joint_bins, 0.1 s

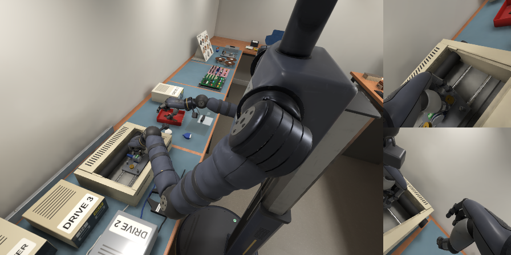R joints -15 21 -2 114 32 -26 -18, 502 -229 180, 57 10 -82, 77 31 56, 32, tips 15 14 124, 15 79 125, 6 43 74, -10 41 66, -21 39 59. L joints 24 6 -52 80 0 -61 38, 523 -28 63, 0 0 -100, -96 27 0, 1, tips 2 -34 125, 27 -55 126, 7 -45 70, -10 -41 63, -21 -41 56. Torso joints 864. Base. Camera 130 491 764, 21 -74 -63, -93 -35 10

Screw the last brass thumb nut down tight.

128 128 128 128 128 128 128 85 128 128 128 128 128 128 128 128 128 128 128 128 128 128 128 128 128 128 128 128 128 128 15 130 131 127 126 126 129 128 128 128 128 128 128 128 128 128 128 128 128 128
